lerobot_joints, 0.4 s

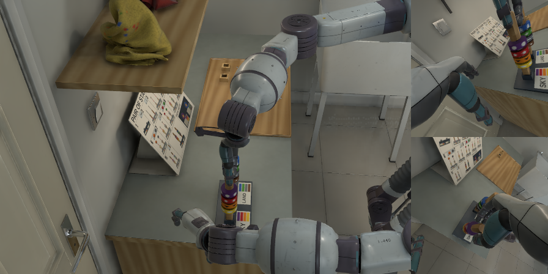R joints 101 -14 -89 58 79 -105 159, 680 319 243, -2 34 -94, 5 -94 -34, 38, tips 21 29 153, 34 86 154, 9 87 155. L joints 65 64 -55 74 119 -48 -61, 765 486 145, 17 -18 -97, -67 70 -25, 119, tips 22 14 152, 30 -130 154, 6 -130 154. Torso joints 527. Base. Camera 601 1229 1225, 12 -73 -67, -99 -12 -4
{"right_j1.pos": 100.9, "right_j2.pos": -14.3, "right_j3.pos": -89.1, "right_j4.pos": 58.1, "right_j5.pos": 78.7, "right_j6.pos": -105.3, "right_j7.pos": 158.6, "right_grip.pos": 32, "right_thumb_x.pos": 20.7, "right_thumb_y.pos": 28.5, "right_thumb_z.pos": 153.2, "right_index_x.pos": 33.7, "right_index_y.pos": 86.2, "right_index_z.pos": 154.3, "right_middle_x.pos": 8.9, "right_middle_y.pos": 86.8, "right_middle_z.pos": 154.6, "left_j1.pos": 64.5, "left_j2.pos": 64.2, "left_j3.pos": -55.0, "left_j4.pos": 74.0, "left_j5.pos": 118.6, "left_j6.pos": -48.0, "left_j7.pos": -61.0, "left_grip.pos": 100, "left_thumb_x.pos": 21.6, "left_thumb_y.pos": 13.6, "left_thumb_z.pos": 151.9, "left_index_x.pos": 29.9, "left_index_y.pos": -129.6, "left_index_z.pos": 153.6, "left_middle_x.pos": 5.8, "left_middle_y.pos": -130.2, "left_middle_z.pos": 154.5, "t1.pos": 526.9, "forward.pos": 0.0, "left.pos": 0.0, "turn_left.pos": 0.0}

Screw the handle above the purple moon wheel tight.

{"right_j1.pos": 102.1, "right_j2.pos": -12.0, "right_j3.pos": -91.1, "right_j4.pos": 62.6, "right_j5.pos": 75.1, "right_j6.pos": -100.5, "right_j7.pos": 136.1, "right_grip.pos": 31, "right_thumb_x.pos": 21.7, "right_thumb_y.pos": 29.6, "right_thumb_z.pos": 153.2, "right_index_x.pos": 33.7, "right_index_y.pos": 87.0, "right_index_z.pos": 154.4, "right_middle_x.pos": 8.9, "right_middle_y.pos": 86.3, "right_middle_z.pos": 154.5, "left_j1.pos": 64.6, "left_j2.pos": 64.2, "left_j3.pos": -55.0, "left_j4.pos": 74.0, "left_j5.pos": 118.5, "left_j6.pos": -48.0, "left_j7.pos": -61.0, "left_grip.pos": 100, "left_thumb_x.pos": 21.6, "left_thumb_y.pos": 13.6, "left_thumb_z.pos": 151.9, "left_index_x.pos": 29.9, "left_index_y.pos": -129.6, "left_index_z.pos": 153.6, "left_middle_x.pos": 5.8, "left_middle_y.pos": -130.1, "left_middle_z.pos": 154.5, "t1.pos": 526.8, "forward.pos": -0.1, "left.pos": 0.1, "turn_left.pos": 0.0}
